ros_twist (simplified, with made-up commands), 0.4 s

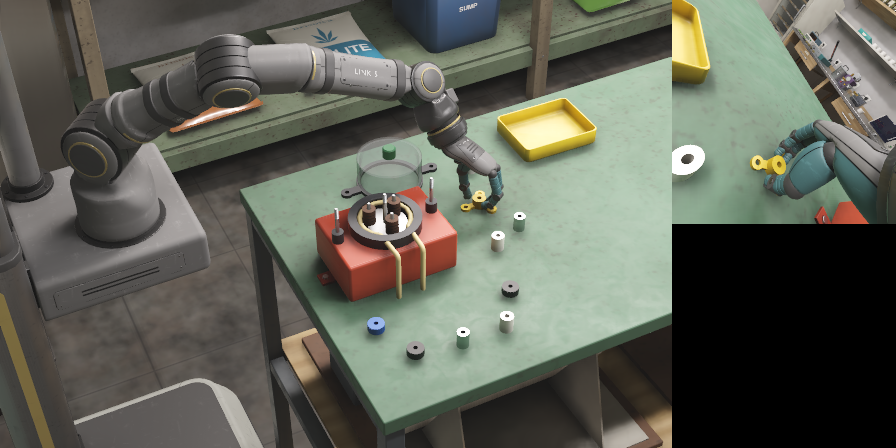R 595 -240 17, 0 0 -100, 50 -87 0, 23, tips 12 20 104, 20 55 105, 6 55 105. Base. Camera -146 -1448 1173, 28 70 -65, 91 -41 -5

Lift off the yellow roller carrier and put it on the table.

twist: {linear: {x: -0.003, y: -0.002, z: 0.060}, angular: {x: 0.00, y: 0.00, z: 0.06}}
gripper: {position: 0.027}
thumb: {thumb_x: 0.001, thumb_y: -0.001, thumb_z: 0.000}
index: {index_x: 0.000, index_y: 0.007, index_z: 0.001}
middle: {middle_x: 0.000, middle_y: 0.007, middle_z: 0.000}
cmd_vel: {linear: {x: 0.000, y: 0.000}, angular: {z: 0.000}}
